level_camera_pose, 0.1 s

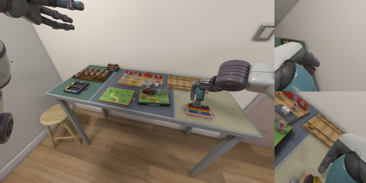R 324 394 417, 2 100 -1, 15 1 99, 16, tips 21 33 154, 23 84 154, 9 55 93. L -228 7 443, 72 21 66, 69 -33 -64, 119, tips 21 14 152, 30 -130 154, 6 -130 154. Base. Camera 453, 0 62 79, 100 0 0
R581598354502600499515501599016t500500500i500500500m500500500 L443502361572521566569467436119t500500500i500500500m500500500 B500500500

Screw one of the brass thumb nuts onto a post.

R581598354501600499483501599016
